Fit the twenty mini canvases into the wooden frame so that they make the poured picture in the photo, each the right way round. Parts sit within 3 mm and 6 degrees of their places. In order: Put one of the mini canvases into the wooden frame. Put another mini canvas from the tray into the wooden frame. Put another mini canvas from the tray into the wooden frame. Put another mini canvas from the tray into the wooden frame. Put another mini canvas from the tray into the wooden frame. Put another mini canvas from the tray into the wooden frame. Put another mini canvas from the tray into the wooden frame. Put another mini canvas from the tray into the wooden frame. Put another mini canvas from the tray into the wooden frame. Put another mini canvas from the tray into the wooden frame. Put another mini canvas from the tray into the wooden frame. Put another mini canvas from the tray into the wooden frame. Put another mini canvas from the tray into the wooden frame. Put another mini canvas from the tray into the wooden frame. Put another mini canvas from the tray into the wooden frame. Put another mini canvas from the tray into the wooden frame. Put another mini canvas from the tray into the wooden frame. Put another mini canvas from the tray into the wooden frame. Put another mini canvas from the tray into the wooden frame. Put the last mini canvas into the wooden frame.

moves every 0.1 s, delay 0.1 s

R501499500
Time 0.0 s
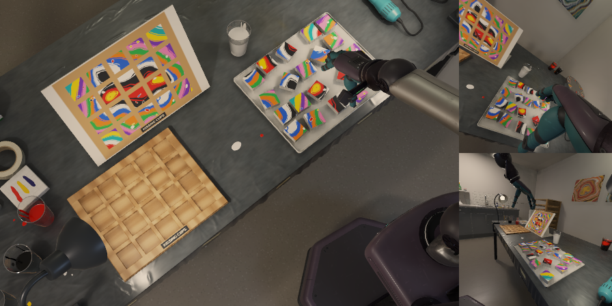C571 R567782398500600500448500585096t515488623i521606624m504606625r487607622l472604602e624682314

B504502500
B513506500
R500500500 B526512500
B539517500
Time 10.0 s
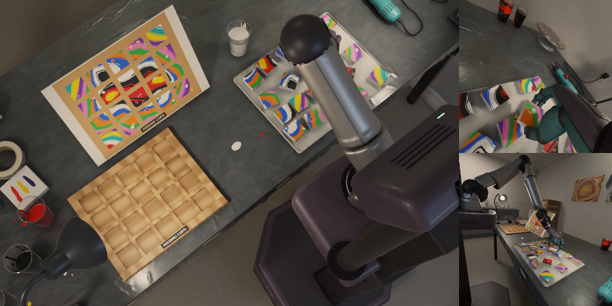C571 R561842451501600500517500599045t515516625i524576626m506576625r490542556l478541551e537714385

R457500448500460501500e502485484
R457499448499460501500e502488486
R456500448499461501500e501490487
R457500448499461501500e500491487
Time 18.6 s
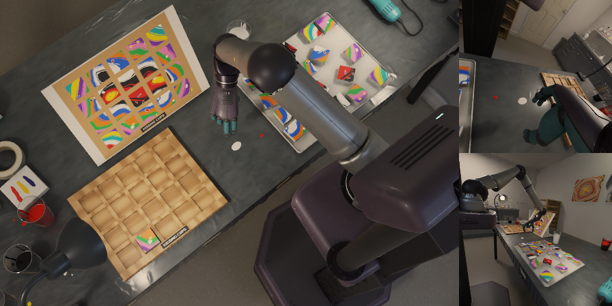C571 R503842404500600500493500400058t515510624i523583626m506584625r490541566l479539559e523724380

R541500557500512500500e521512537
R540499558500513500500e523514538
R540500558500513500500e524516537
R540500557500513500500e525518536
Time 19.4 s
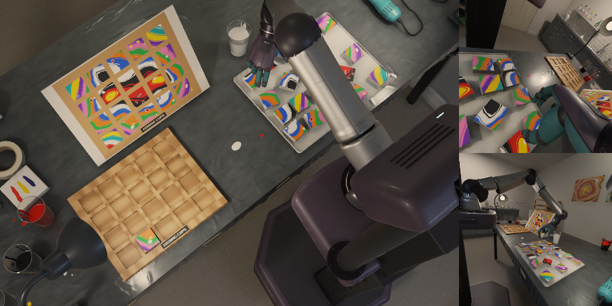C571 R530842445500600500463500407058t515510624i523583626m506584625r490541566l479539559e539735404

R532504545500513500500
R528504539500513500500
R523505532500513500500
R519506525501512500500
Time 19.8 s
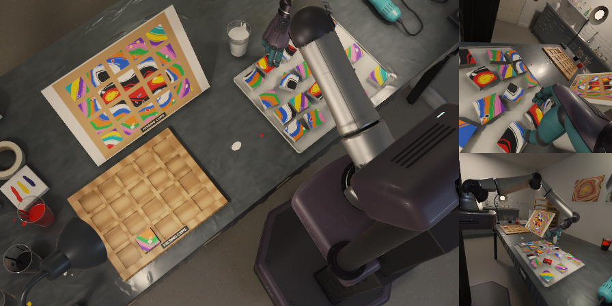C571 R539843458500600499451500413058t515510624i523583626m506584625r490541566l479539559e548743413

R514507518501511500500
R508507511501509500500
R505506506500506500500
hold
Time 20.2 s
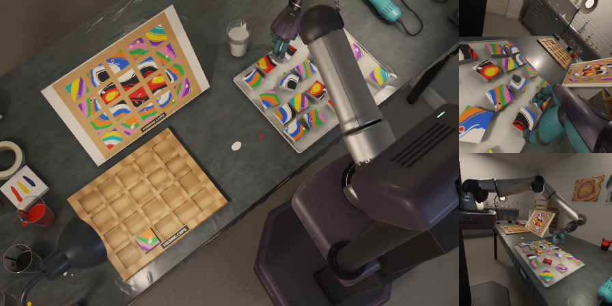C571 R543846464500600500441500419058t515510624i523583626m506584625r490541566l479539559e552747416

hold
hold
R500506499501501500500
R500512499
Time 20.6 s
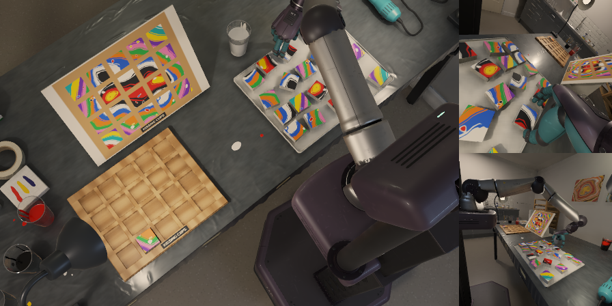C571 R543847465500600500440500420058t515510624i523583626m506584625r490541566l479539559e552748416

R500516499
R500516499
R501513500
R501510500
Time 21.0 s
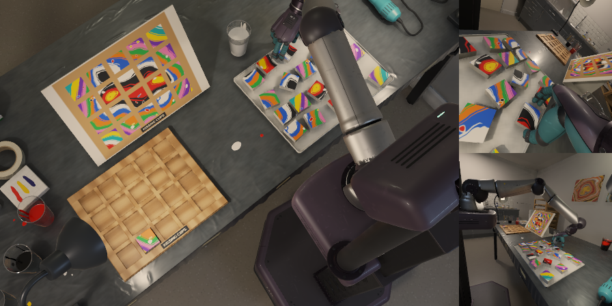C571 R543852465500600500439500421058t515510624i523583626m506584625r490541566l479539559e552751417

R501507499
R500505499
hold
hold
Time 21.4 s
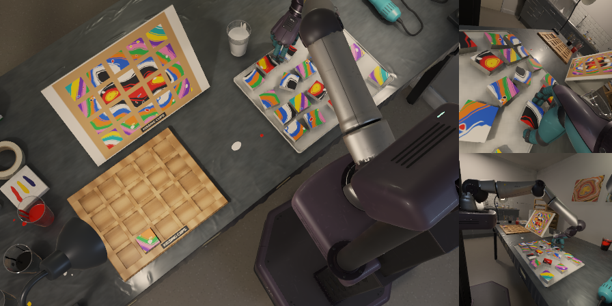C571 R543854465500600500439500421058t515510624i523583626m507583625r490541566l479539559e552753417

hold
Rt500505500i500496500m500495500
hold
Rt500505500i500496500m500495500
Rt500504500i500495500m500495500
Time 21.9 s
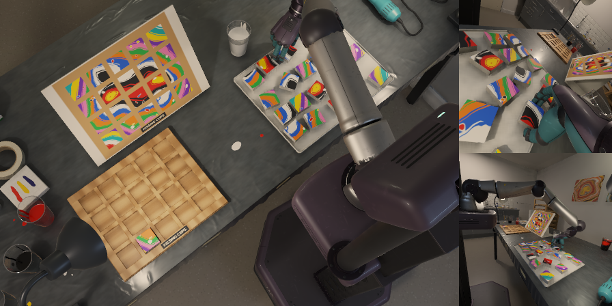C571 R543854465500600500439500421050t515514624i523579626m507579625r490541566l479539559e552753417

Rt500504500i500495500m500495500
Rt500499500i500494500m499500500
Rt500503500i500499500m500499500
Rt501510499i500497499m500497499r500500498l500500498
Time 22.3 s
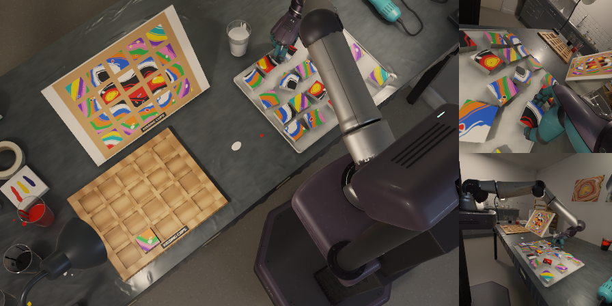C571 R543854465500600500439500421048t515514625i524576626m506577626r490541566l479539559e552753417

Rt501517498i500495499m500493498r500500497
Ri499494499l501500497
R501496499t501515498i499492499m500492498r500500497
R501489499r500500497l501501498
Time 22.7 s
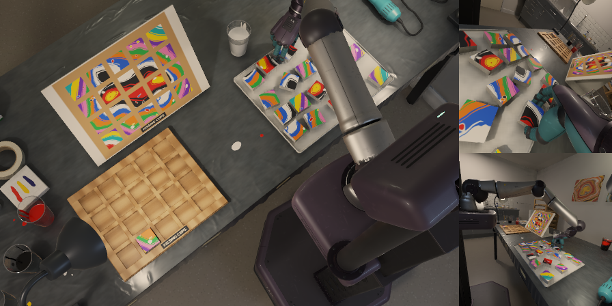C571 R543854465500600500439500421045t515516624i524577626m506577625r490540563l479539557e552753417

R500480498500502500500l500500498
R498472496500506500500r500500497l500500498
R492471487500511500500e496466488
R484475473500516500500r500501497l500501498
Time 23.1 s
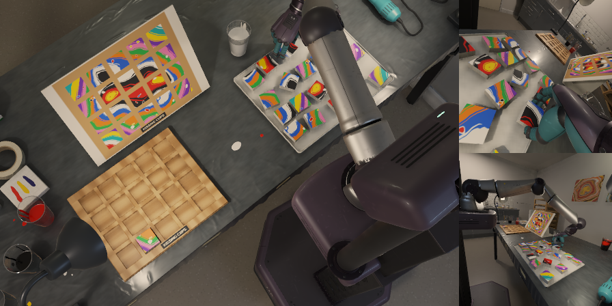C571 R543848464500600500436500423045t515516625i524576626m507576625r490540560l479540554e551745415

R474482458500519500500
R467489447500521500500
R463493442500522500500r500501498l500501498
R463496440499522500500
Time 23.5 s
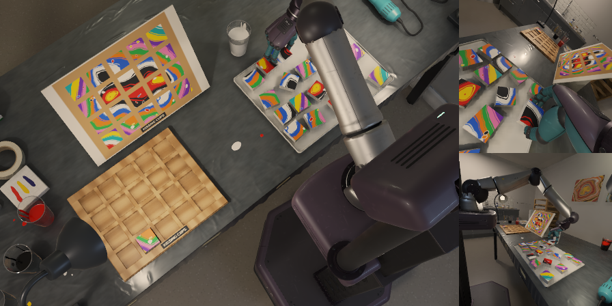C571 R533842449500600501419501441045t515516625i524576626m507576625r490541557l478541552e545730405

R463497439499522500500
R462498439500522500500r499501499
R460499440500522500500
R459499441500522500500
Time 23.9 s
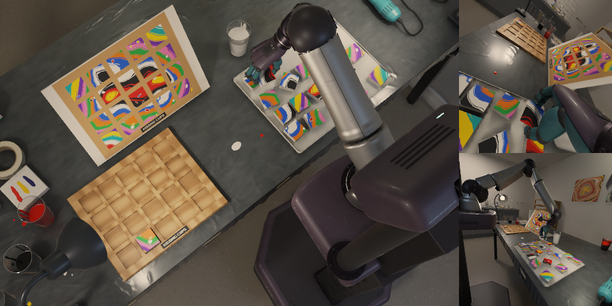C571 R522842431500600500408501461045t515516625i524576626m507576625r490542556l478542551e540718392

R458499442500522501500
R457499443500522501500
R455499444500522500500
R454499446500522500500
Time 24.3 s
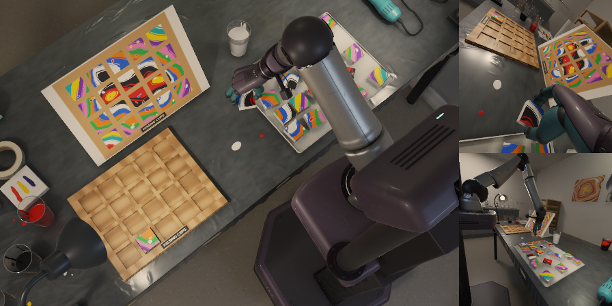C571 R505842409500600500401500489045t515516625i524576626m507576625r489542556l478542551e536710380

R452499447500522500500
R451499449500522500500
R450500450500522500500
R448499452500522500500
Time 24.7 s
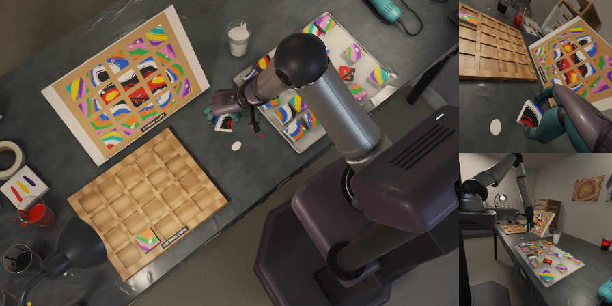C571 R489842392501600500401501514045t515516625i524576626m507576625r489542556l478542551e531707366

R447499453500523500500
R446499455500523501500
R446499456500523501500
R447500458500522501500
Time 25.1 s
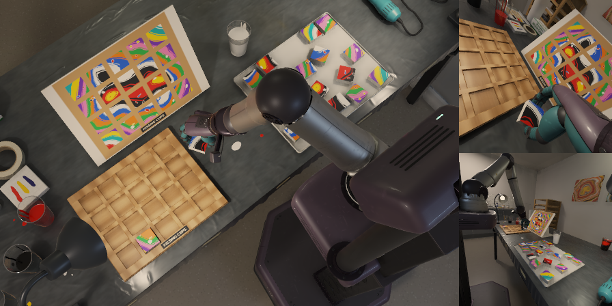C571 R471842377501600500408501539045t515516625i524576626m507576625r489542556l478542551e522709344

R450501461501522500500
R455502465501522500500
R461503469501522501500
R468504474501522501500
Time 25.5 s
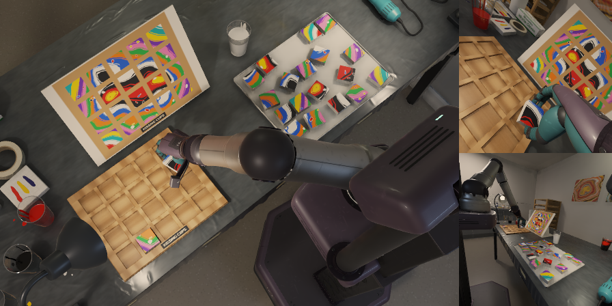C571 R456843365501600499421501561045t515516625i524576626m507576625r489542556l478542551e517718318

R476506480500520501500
R483508486500516501500
R490509492500511501500
R495509496501506500500
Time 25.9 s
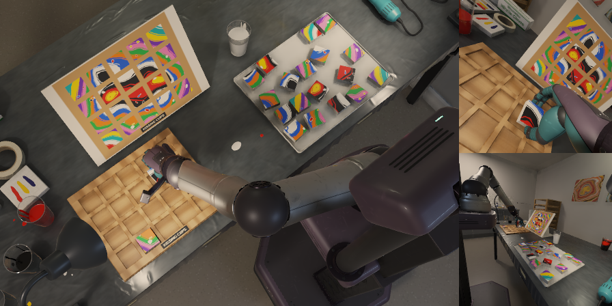C571 R449845359501600499434501575045t515516625i524576626m507576625r489542556l478542551e516729302

R499508499
R500506499
R501504500
hold
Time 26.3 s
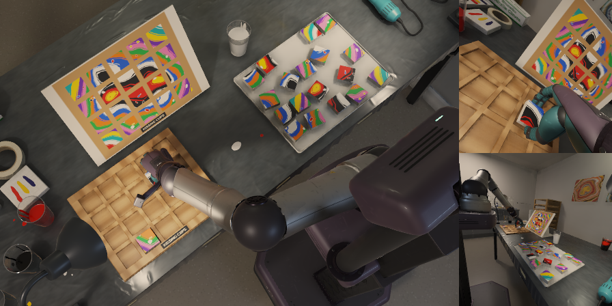C571 R448848358501600500437500577045t515516625i524576626m507576625r489542556l478542551e515733300

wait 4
R501499501
hold
hold
hold
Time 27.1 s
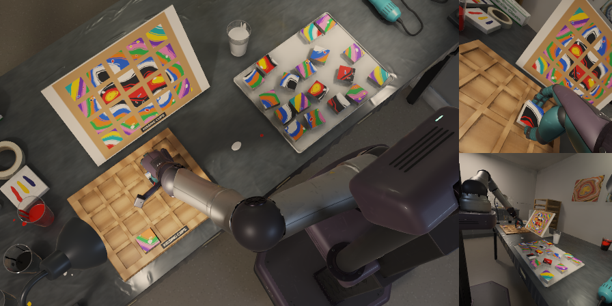C571 R448849359501600500437500577045t515516625i524576626m507576625r489542556l478542551e515733300

R502502500
R502506500500499501500
R502509500
R502509500500499500500
R501507500
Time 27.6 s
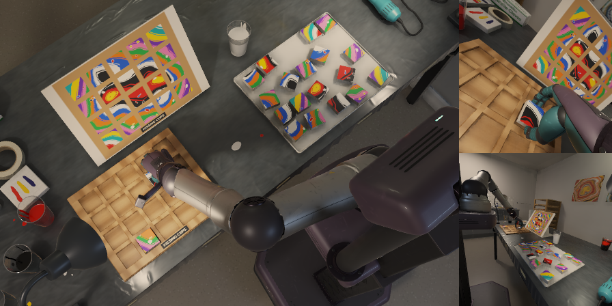C571 R448851359500600500436500577045t515516625i524576626m507576625r489542556l478542551e514734301

R501504500
hold
hold
hold
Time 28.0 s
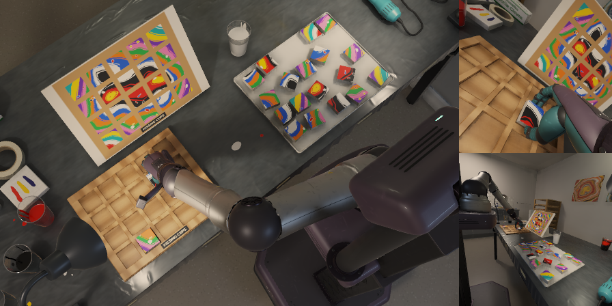C571 R448852359501600500436500577045t515516625i524576626m507576625r489542556l478542551e514735301

R501500500t501508499i500496499m500496499
Rt500499500i500499500m500499500
R500500499t500498500i500502500m500502500
R500500499t500496500i500505500m500505500
Rt500495500i500507500m500507500r500499502l500499501
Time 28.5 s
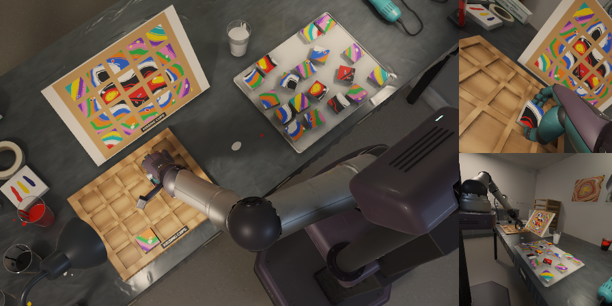C571 R448853359501600500436500577049t515513625i524577625m507577625r489542556l478542551e514735301

Rt500496500r501497503l501497503
Rt500498500m500502500r500498506l501498505
Rr500499504l501499503
Rt500501500i500499500r500500503l500500502
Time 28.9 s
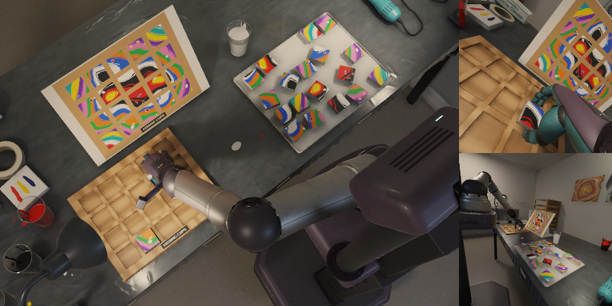C571 R448853358501600500436500577059t515510625i524584625m507583625r490540561l479539555e514736301

Rr500500502l500500502
R501496500r500500502
R501490500r500500502
R503481501r500500502l501500502
R505474503r500500502
